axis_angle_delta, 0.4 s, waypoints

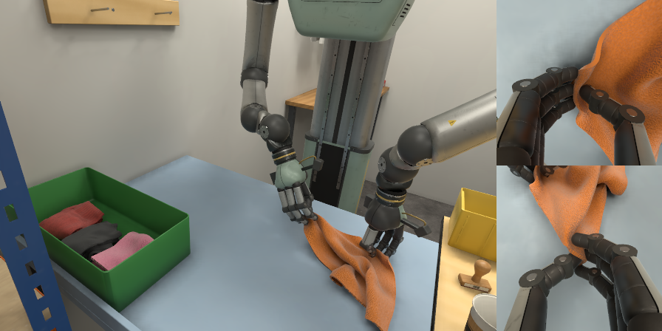R 309 69 66, 16 56 -81, 99 -8 13, 0, tips 0 -5 142, 23 0 144, 0 11 148, -23 -1 144. L 268 238 17, -4 2 -100, 90 -42 -4, 4, tips 0 9 142, 23 -10 145, 0 -13 145, -23 -10 145. Base. Camera 922 271 506, -76 -47 -44, -55 83 5

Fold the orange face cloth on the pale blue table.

right position: -0.1 -0.1 0.1; rotation: -0.77 -0.63 0.02 0.3; thumb: 0.0 0.9 -0.4; index: 0.0 -0.1 0.0; middle: 0.0 -1.2 -0.5; ring: 0.0 -0.1 0.0
left position: -0.1 0.0 0.1; rotation: -0.13 -0.76 -0.64 0.4; gripper: 0.0; thumb: 0.0 -1.0 -0.4; index: 0.0 0.5 -0.2; middle: 0.0 0.7 -0.2; ring: 0.0 0.5 -0.1
base: 0.0 0.0 0.0
